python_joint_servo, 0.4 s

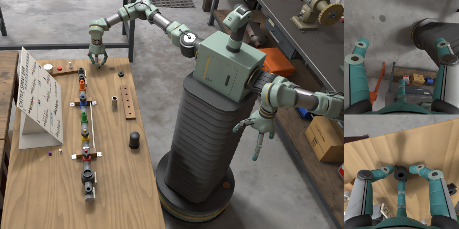R joints 69 105 -95 80 -101 79 30, 195 -722 901, 0 1 -100, -17 99 1, 39, tips 0 -28 146, 24 14 146, -24 14 146. L joints 143 58 -115 110 -103 125 -85, 380 325 1215, 0 0 -100, 0 -100 0, 142, tips 0 82 147, 71 -41 147, -71 -41 147. Torso joints 398. Base. Camera 1316 493 2154, -62 -36 -70, -60 79 13
right.servo_j([1.208, 1.833, -1.655, 1.393, -1.770, 1.372, 0.525])
right.gripper.move(0.039)
right.move_thumb(0.000, -0.028, 0.146)
right.move_index(0.024, 0.014, 0.146)
right.move_middle(-0.024, 0.014, 0.146)
left.servo_j([2.488, 1.019, -2.011, 1.927, -1.793, 2.189, -1.486])
left.gripper.move(0.142)
left.move_thumb(0.000, 0.082, 0.147)
left.move_index(0.071, -0.041, 0.147)
left.move_middle(-0.071, -0.041, 0.147)
torso.move(0.398)
base.move(0.000, 0.000, 0.000)

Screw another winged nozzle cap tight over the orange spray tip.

right.servo_j([1.208, 1.830, -1.664, 1.393, -1.767, 1.358, 0.537])
right.gripper.move(0.032)
right.move_thumb(0.000, -0.023, 0.147)
right.move_index(0.019, 0.012, 0.146)
right.move_middle(-0.019, 0.011, 0.146)
